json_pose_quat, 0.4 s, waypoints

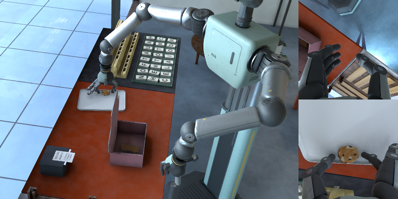R 437 -577 18, 0 -1 -100, 93 -36 0, 66, tips 0 -43 142, 23 100 131, 0 41 143, -23 101 131. L 560 256 164, -4 -25 -97, 18 95 -26, 39, tips 0 29 145, 23 -28 146, 0 -28 146, -23 -28 147. Base. Camera 1260 1029 1344, -46 -65 -60, -84 53 8
{"right": {"position": [0.437, -0.577, 0.018], "rotation": [0.003, 0.826, 0.564, -0.003], "gripper": 0.066, "thumb": [0.000, -0.043, 0.142], "index": [0.023, 0.100, 0.131], "middle": [0.000, 0.041, 0.143], "ring": [-0.023, 0.101, 0.131]}, "left": {"position": [0.560, 0.256, 0.164], "rotation": [0.010, -0.093, -0.987, 0.129], "gripper": 0.039, "thumb": [0.000, 0.029, 0.145], "index": [0.023, -0.028, 0.146], "middle": [0.000, -0.028, 0.146], "ring": [-0.023, -0.028, 0.147]}, "base": [0.000, 0.000, 0.000]}

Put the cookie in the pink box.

{"right": {"position": [0.436, -0.578, 0.014], "rotation": [0.002, 0.826, 0.564, -0.004], "gripper": 0.064, "thumb": [0.000, -0.041, 0.139], "index": [0.023, 0.103, 0.128], "middle": [0.000, 0.040, 0.141], "ring": [-0.023, 0.103, 0.129]}, "left": {"position": [0.561, 0.255, 0.164], "gripper": 0.040, "thumb": [0.000, 0.030, 0.145], "index": [0.023, -0.029, 0.146]}}
